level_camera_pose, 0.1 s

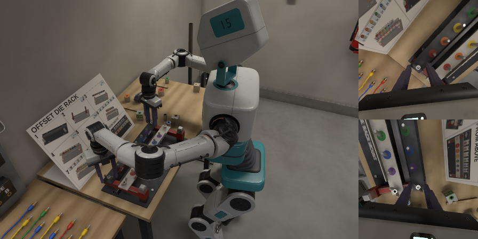R -157 924 1111, 0 100 -1, -74 1 67, 41. L -311 924 751, 0 100 0, 89 0 46, 48. Base. Camera 1004, -1 63 77, 100 1 0
R461731528500600499426501567041 L422731438500600500589500546048 B500500500

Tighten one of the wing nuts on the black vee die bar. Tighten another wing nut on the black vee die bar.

R461731528500600499426501567001 L422731438500600500589500546008
